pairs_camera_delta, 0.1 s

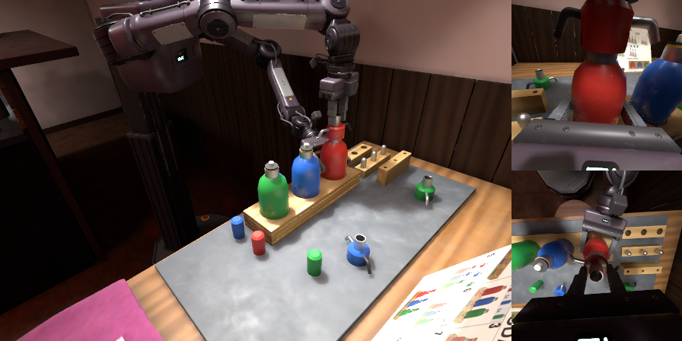R 231 -146 834, 9 84 53, 74 -41 53, 36. L 243 -22 905, 38 63 -67, -92 27 -27, 78. Base. Camera 585, -8 -84 -53

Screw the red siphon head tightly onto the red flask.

R: position x=+0 y=+0 z=+0 rotation rx=+0.0 ry=-0.9 rz=-0.6 grip=+3 | L: position x=+0 y=-1 z=+0 grip=-17 | base forward=+0 left=+0 turn_left=+0.0
